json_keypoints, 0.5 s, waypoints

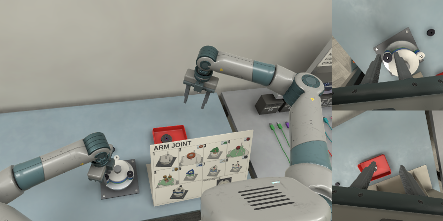R 646 -219 228, 0 0 -100, -59 -80 0, 68. L 455 211 111, 0 0 -100, 88 -47 0, 37. Base. Camera 59 170 1079, 54 -24 -80, -29 -95 9
{"right": {"points": [646.2, -219.2, 348.5, 672.6, -183.8, 228.4, 620.0, -255.0, 228.5]}, "left": {"points": [455.6, 210.7, 231.1, 480.5, 197.4, 111.1, 430.4, 223.9, 111.1]}, "base": [0.0, 0.0, 0.000]}

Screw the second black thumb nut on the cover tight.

{"right": {"points": [646.4, -219.2, 348.3, 672.7, -183.9, 228.2, 620.1, -255.1, 228.4]}, "left": {"points": [455.6, 210.8, 230.9, 483.2, 205.4, 110.8, 427.5, 215.9, 110.9]}, "base": [0.1, -0.1, 0.000]}
